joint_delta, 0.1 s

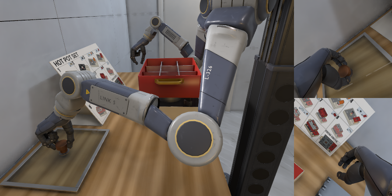R joints 64 31 -39 104 41 -94 -23, 463 -347 143, 0 0 -100, 96 26 0, 14, tips 15 32 125, 24 61 126, 6 61 125, -10 40 66, -22 39 60. L joints 57 40 -71 87 24 -65 22, 560 286 42, 0 1 -100, -100 -9 0, 30, tips 15 -23 125, 24 -68 125, 7 -69 126, -9 -40 60, -21 -40 54. Torso joints 599. Base. Camera 190 653 399, 21 -88 -43, -98 -21 -5

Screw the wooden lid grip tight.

R500499499499499501499501t500499500i500501500l500500500 L533561478438756562177485t500483496i499509498m500510497r500500498l500500498 B500500500
